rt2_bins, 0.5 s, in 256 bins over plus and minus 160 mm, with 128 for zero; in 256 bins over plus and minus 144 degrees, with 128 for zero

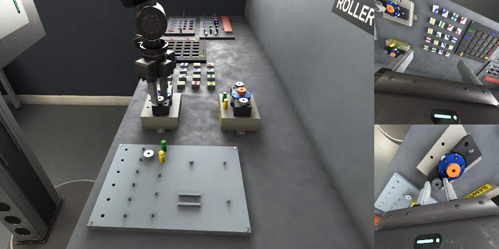R 508 -52 89, 0 0 -100, 61 79 0, 31. L 590 229 332, 0 0 -100, 0 100 0, 110. Base. Camera 573 -646 449, 2 79 -62, 100 -3 -2

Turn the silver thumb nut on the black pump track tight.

0 128 128 128 128 128 128 254 128 128 128 128 128 128 0 128 128 128
